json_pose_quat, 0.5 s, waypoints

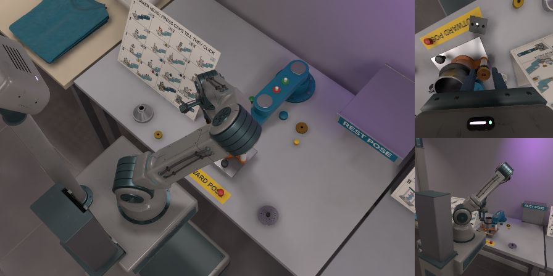R 406 38 145, 0 0 -100, 30 95 -1, 37. Base. Camera -160 -522 1555, 32 33 -89, 68 -73 -3
{"arm": {"position": [0.406, 0.038, 0.145], "rotation": [0.002, -0.150, -0.989, 0.003], "gripper": 0.037}, "base": [0.000, 0.000, 0.000]}

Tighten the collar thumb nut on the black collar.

{"arm": {"position": [0.406, 0.037, 0.144], "rotation": [0.003, -0.176, -0.984, 0.003], "gripper": 0.019}}
